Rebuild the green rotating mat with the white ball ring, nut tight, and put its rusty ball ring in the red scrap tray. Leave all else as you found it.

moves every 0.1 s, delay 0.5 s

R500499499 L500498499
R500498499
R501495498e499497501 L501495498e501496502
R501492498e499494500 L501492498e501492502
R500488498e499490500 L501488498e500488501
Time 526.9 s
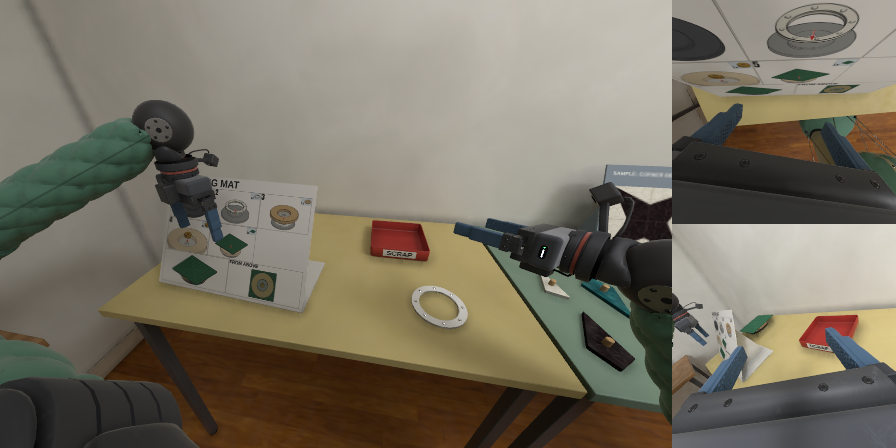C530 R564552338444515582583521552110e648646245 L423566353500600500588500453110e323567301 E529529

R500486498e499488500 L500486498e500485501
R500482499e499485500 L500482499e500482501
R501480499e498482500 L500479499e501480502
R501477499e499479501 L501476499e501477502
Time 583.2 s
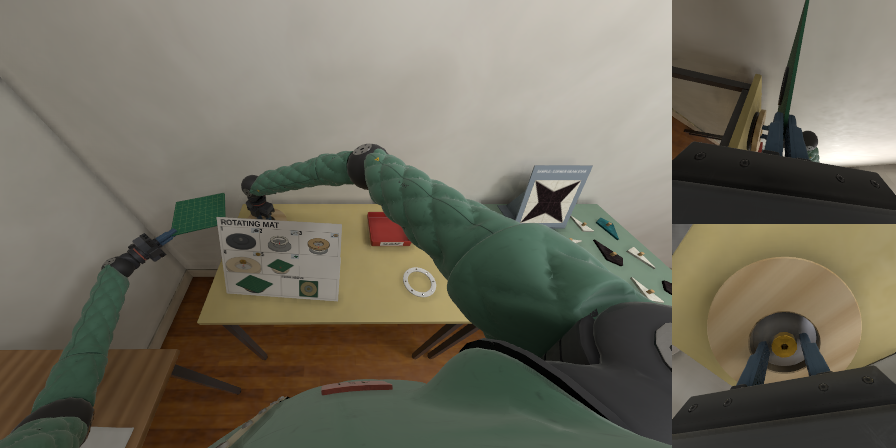C549 R418694417500600500586500448043e524582369 L333680393557500582500400500005e360653237 E486548

R502498499500511500500
hold
R502498499500500500460
R501498499500500500460
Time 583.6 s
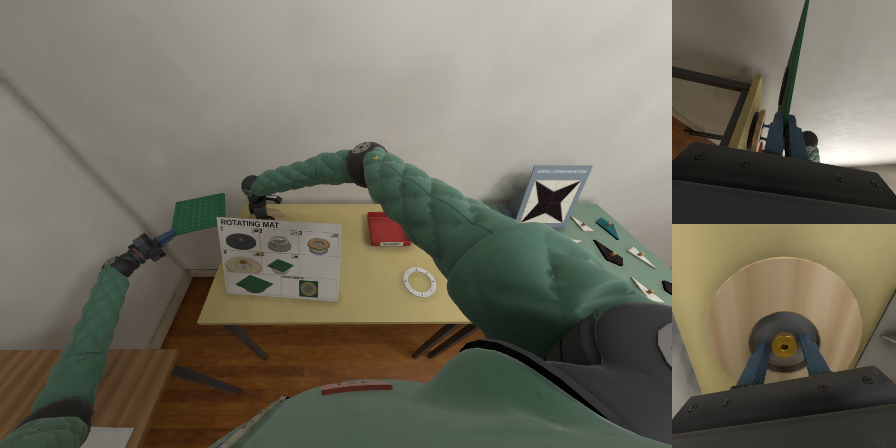C549 R418694417500600500511500401043e523581369 L333680393557500582500400500005e360653237 E486548

R501498499500500500465
hold
R501498499500496500500
R501498499500478500500
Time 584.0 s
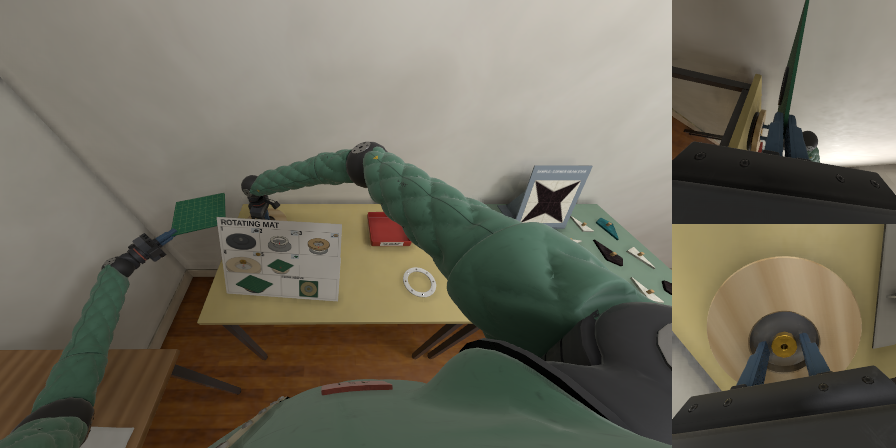C549 R419694417500600500492500400043e523581369 L333680393557500582500400500005e360653237 E486548

R501498499501459500500
R501498499501450500500
R501498499500449500500
R501498499500449500500
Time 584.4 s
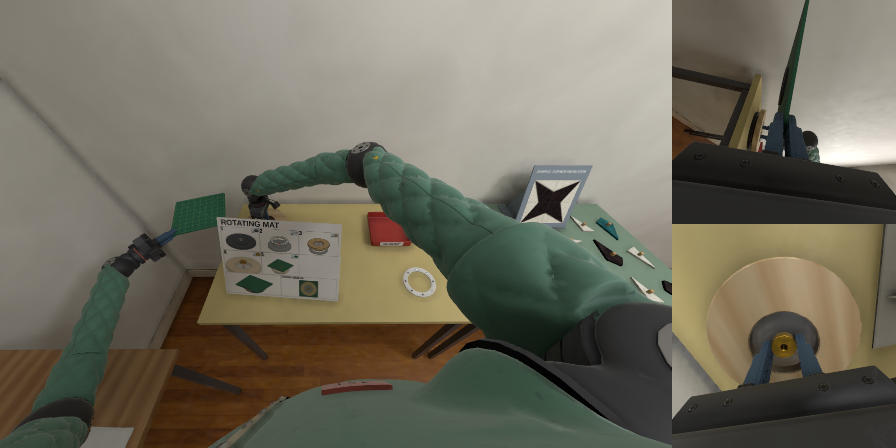C549 R419694417500600500492500400032e523581369 L333680393557500582500400500005e360653237 E486548

R501498499500449500500
R501498499500448500500
R501498499500449500500
R501498499500448500500
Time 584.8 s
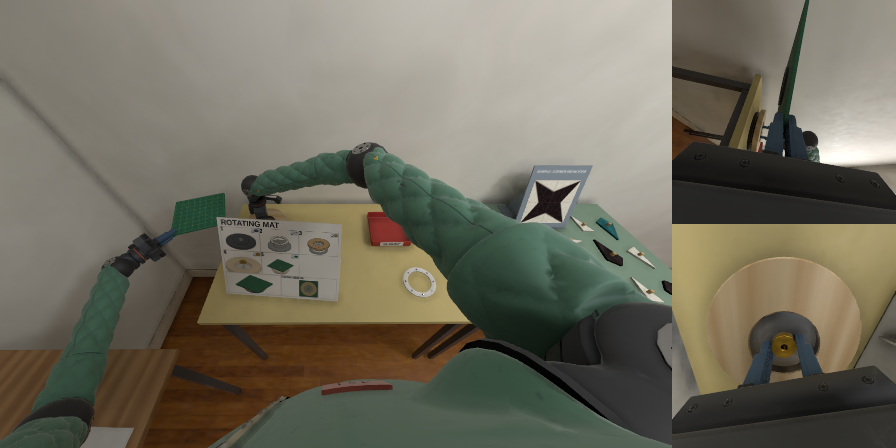C549 R419694417500600500542500409032e523582369 L333680393557500582500400500005e360653237 E486548

R501498499500449500500
R501498499500449500500
R501498499500449500500
R501498499500449500500e487506494
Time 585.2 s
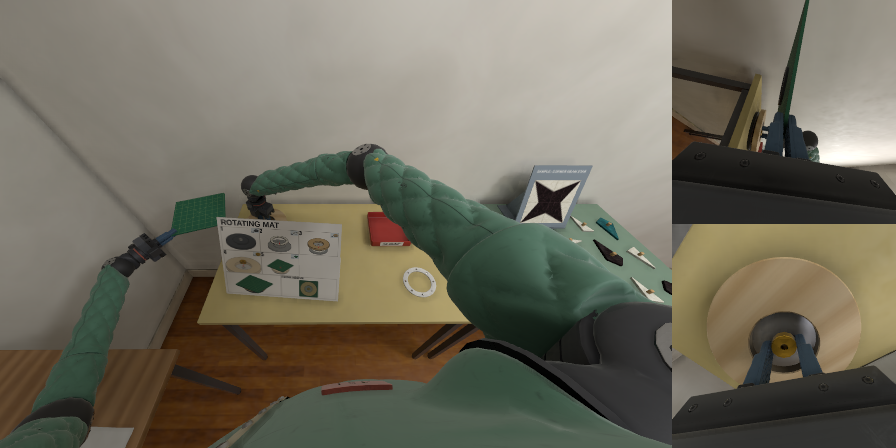C549 R419694417500600500593500463032e523583368 L333680393557500582500400500005e360653237 E486548

R501498499500449500500
R501497499500448500500
R502497499500450500500
R502496499500450501500
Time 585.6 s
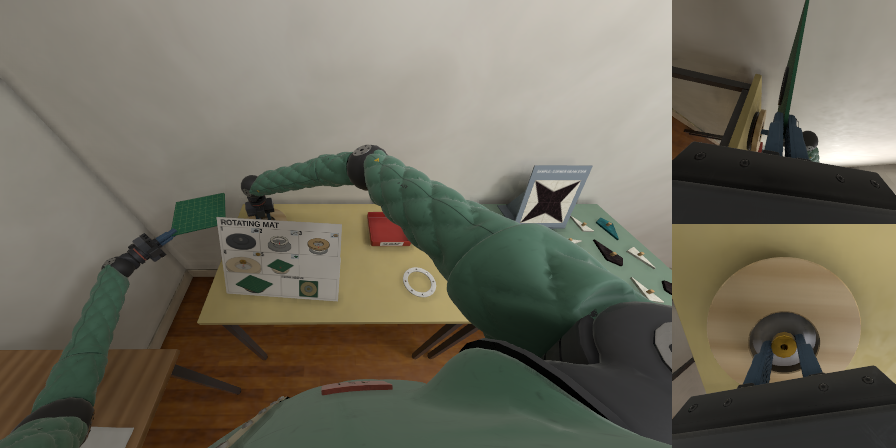C549 R418694417500600500588500547032e524583368 L333680393557500582500400500005e360653237 E486548

R502496499500454501500
R502497499500471500500
R501498499500488500500
hold
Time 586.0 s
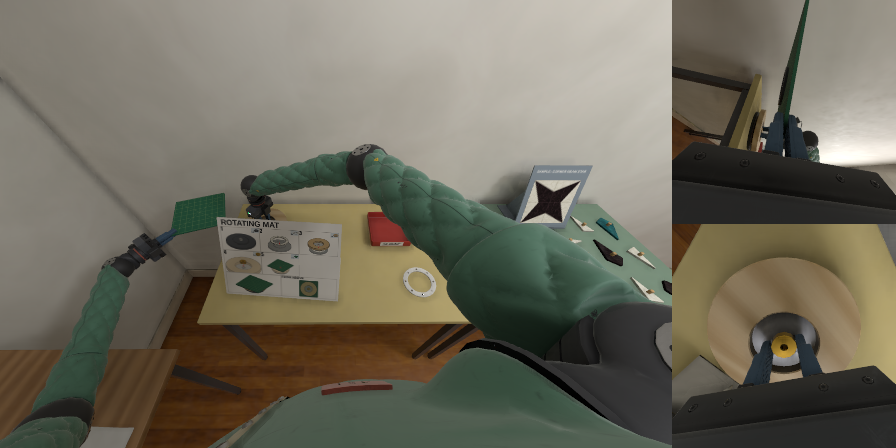C549 R418693417500600500540500592032e523583368 L333680393557500582500400500005e360653237 E486548

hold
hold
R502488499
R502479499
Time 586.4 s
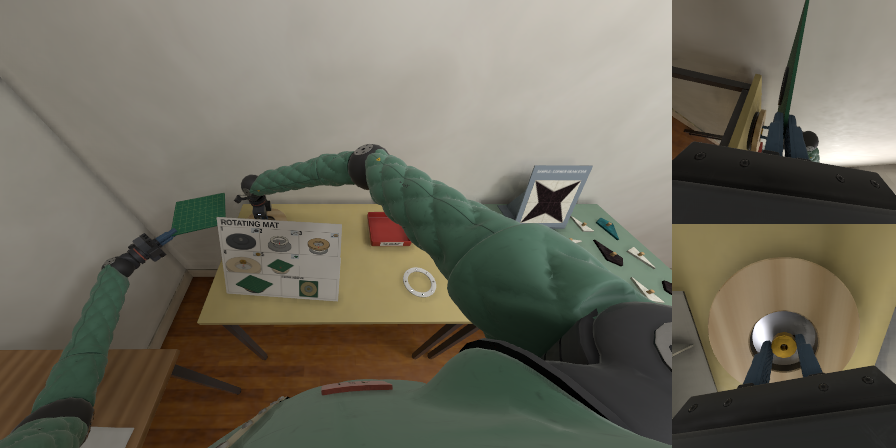C549 R419693417500600500479500598032e524583369 L333680393557500582500400500005e360653237 E486548

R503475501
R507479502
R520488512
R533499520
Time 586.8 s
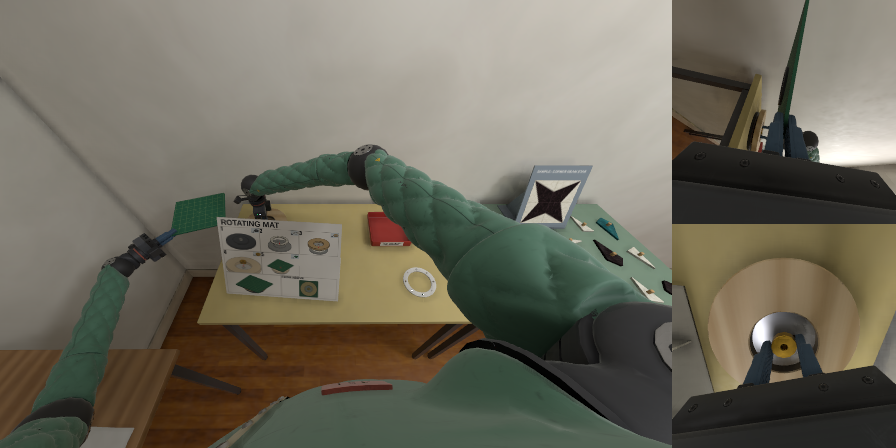C549 R419693417500600500476500597032e524583369 L333680393557500582500400500005e360653237 E486548

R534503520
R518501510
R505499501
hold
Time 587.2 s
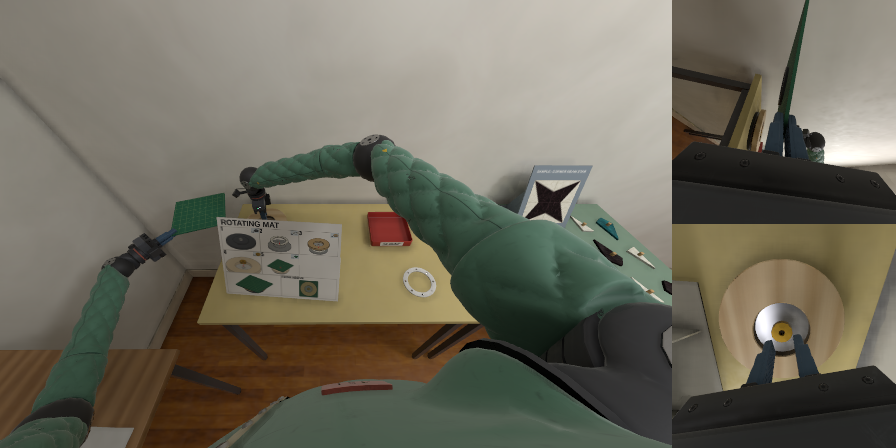C549 R420684418500600500476500597016e528578371 L333680393557500582500400500005e360653237 E486548

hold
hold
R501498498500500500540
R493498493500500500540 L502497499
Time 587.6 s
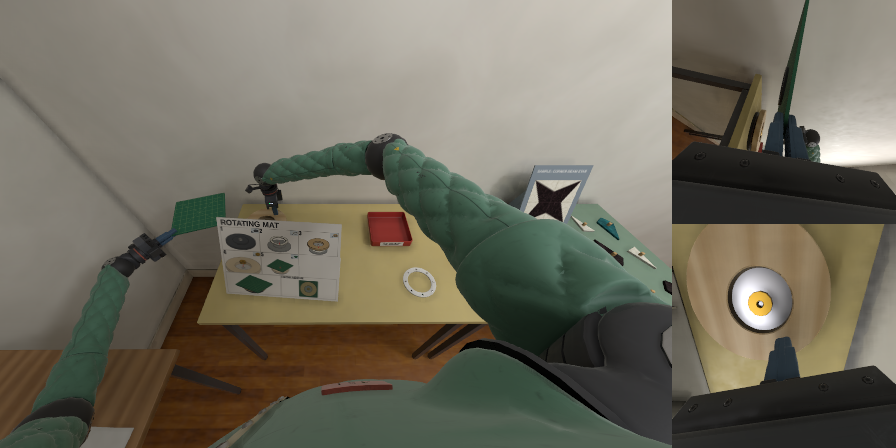C549 R430685425500600500476500597000e535578372 L333680393557500582500400500005e359653236 E486548

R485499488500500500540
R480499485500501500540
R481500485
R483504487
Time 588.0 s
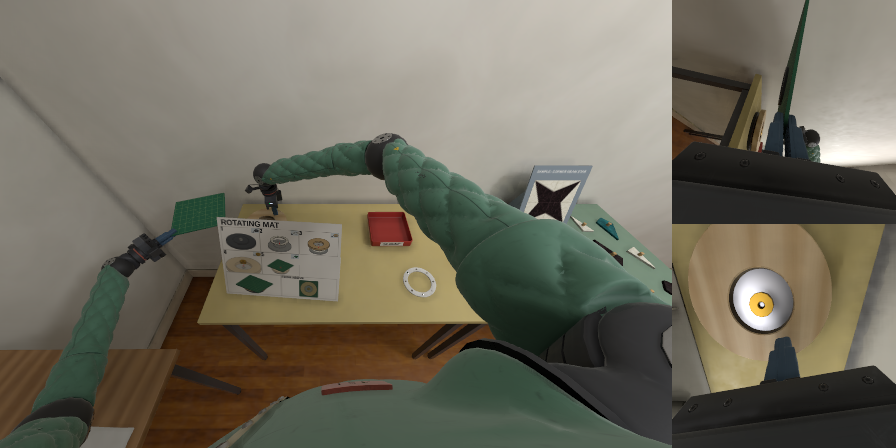C549 R430685425500600500476500597000e536578373 L333680393557500582500400500005e360653237 E486548

R488510490
R495515495
R499516498
R501511498
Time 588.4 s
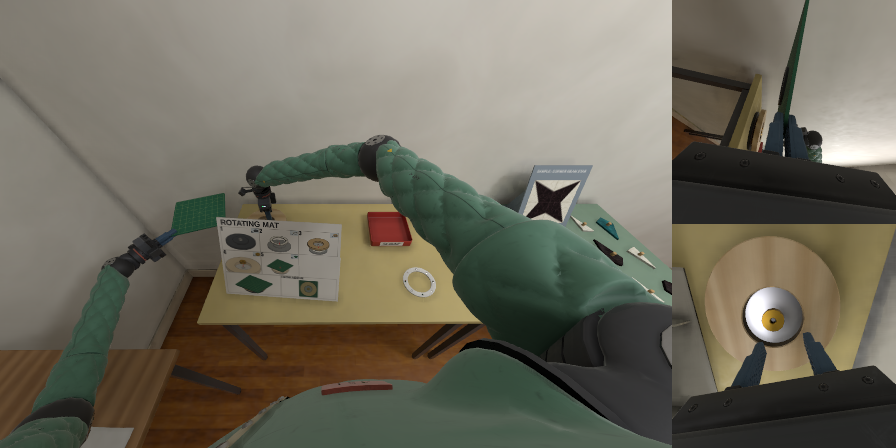C549 R423685420500600500477500597053e531578371 L333680393557500582500400500005e360653237 E486548

R502503499
hold
R501498499
hold
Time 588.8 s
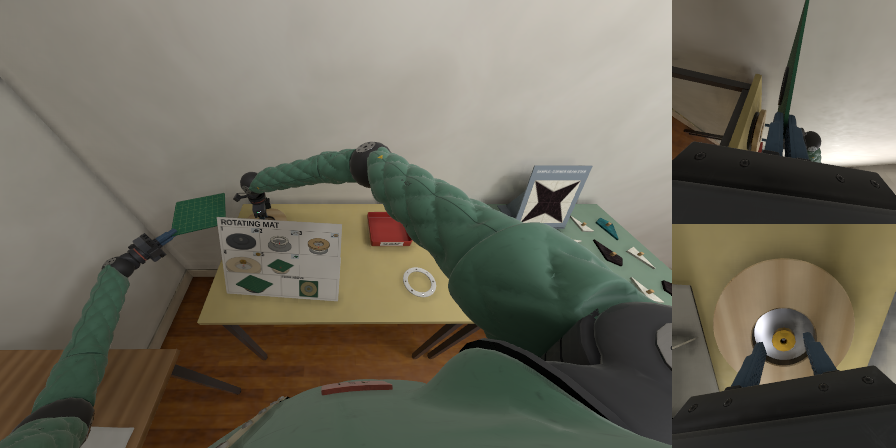C549 R419691417500600500477501597053e526582369 L334680393557500582500400500005e360653237 E486548

hold
hold
hold
hold
R503498499
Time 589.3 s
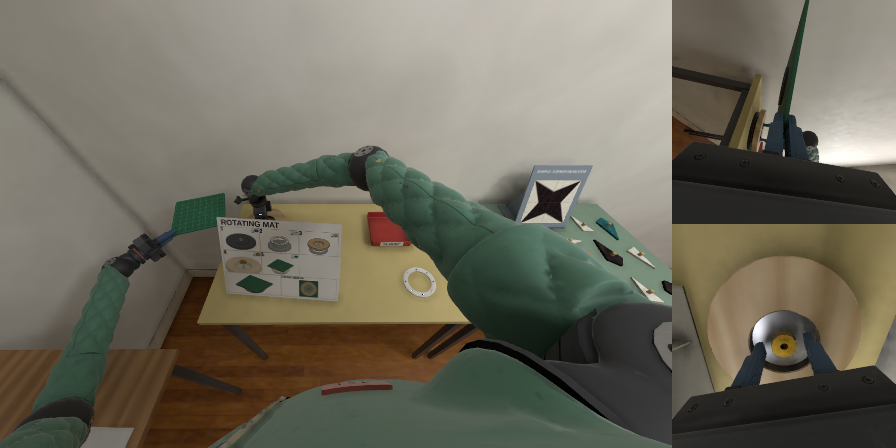C549 R419694417500600500477500597053e525584368 L333680393557500582500400500005e360653237 E486548

hold
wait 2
R501498499500500500460
R501498499500500500460
R501498499500500500460
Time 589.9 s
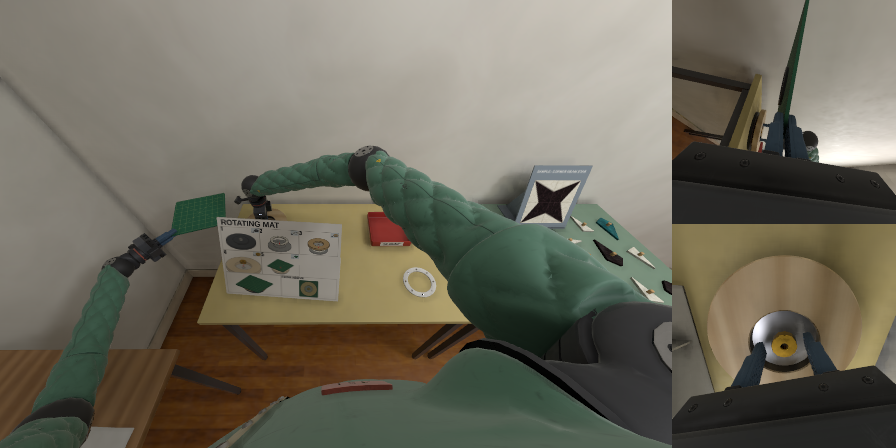C549 R419694417500600500477500597053e525584368 L333680393557500582500400500005e360653237 E486548

R501498499501500500460
R501498499501500500468
hold
R501497499
hold
R501496499
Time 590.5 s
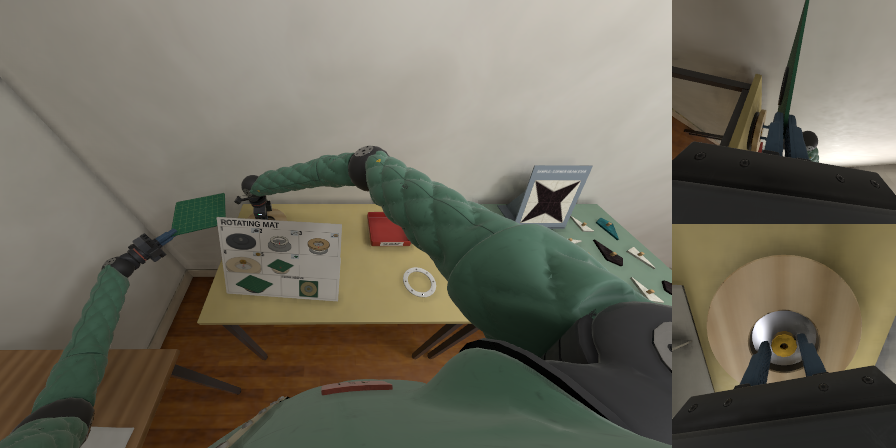C549 R419694417500600499477501597033e525584368 L333680393557500582500400500005e360653237 E486548

R501495499
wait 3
R502497499
hold
hold
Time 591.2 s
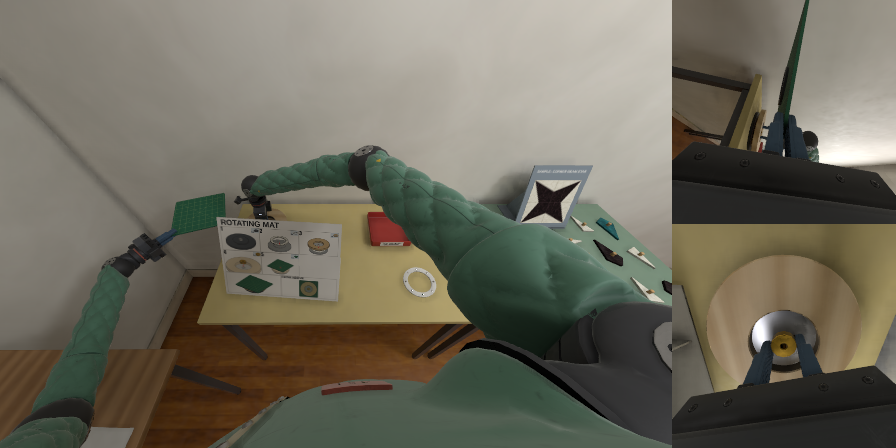C549 R419694417500600500477500597032e525584368 L333680393557500582500400500005e360653236 E486548

hold
hold
hold
R501489499
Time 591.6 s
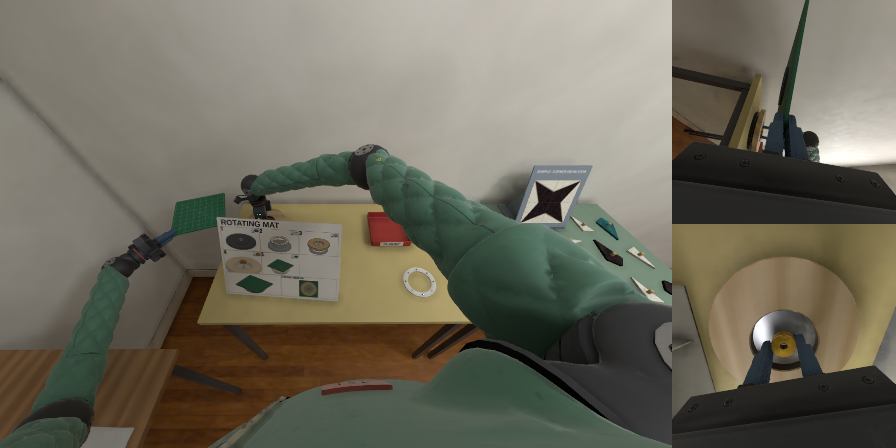C549 R419693417500600500477500597032e525583369 L333680393557500582500400500005e360653237 E486548

R502480499
R503476500
R507479502
R519487511
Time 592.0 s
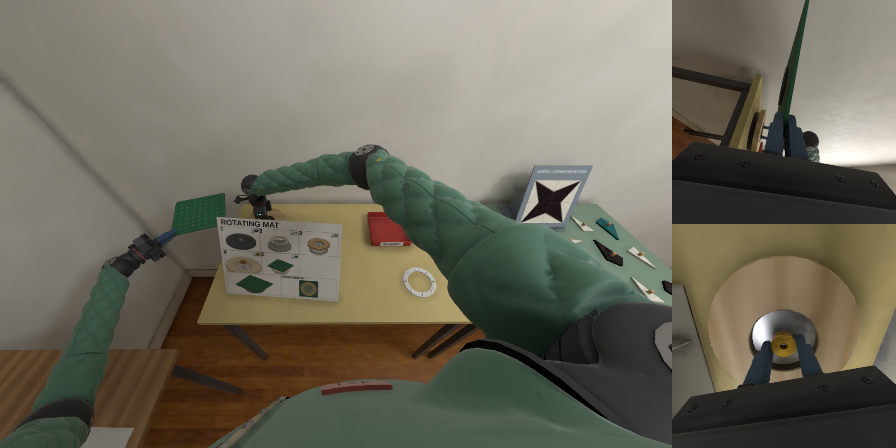C549 R419693417500600500477500597032e525583369 L334680393557500582500400500005e360653237 E486548

R532497520
R539504525
R540506525
R539506524
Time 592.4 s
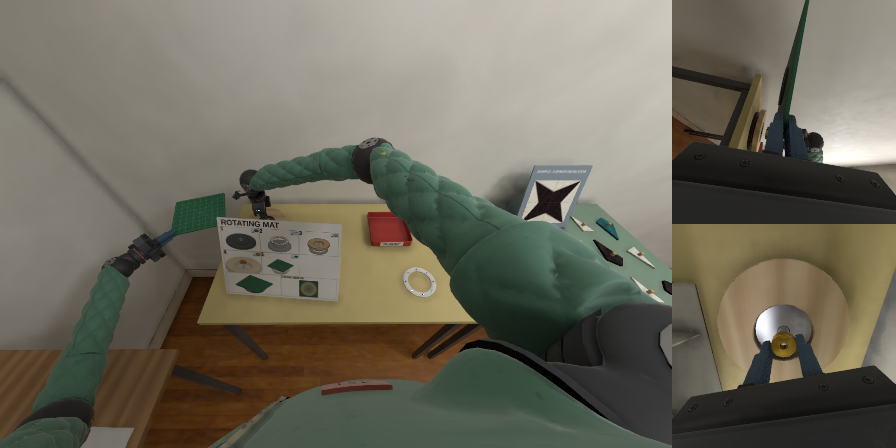C549 R420686417500600500477500597032e527579370 L333680393557500582500400500005e360653237 E486548

R539505523
R538505523
R535504522
R522502514
